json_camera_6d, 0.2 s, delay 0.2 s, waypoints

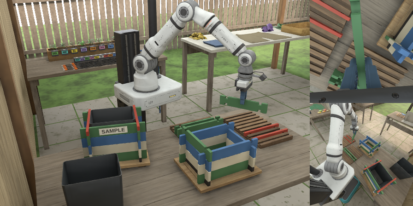R 444 -9 1491, 4 91 41, -54 37 -76, 11. Base. Camera 880, -3 -91 -41
{"arm": {"position": [0.444, -0.009, 1.491], "rotation": [0.840, 0.196, -0.506, -0.542, 0.367, -0.756], "gripper": 0.011}, "base": [0.000, 0.000, 0.000]}

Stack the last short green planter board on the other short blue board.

{"arm": {"position": [0.415, 0.010, 1.408], "rotation": [0.636, 0.301, -0.711, -0.771, 0.288, -0.568], "gripper": 0.000}, "base": [0.000, 0.000, 0.000]}
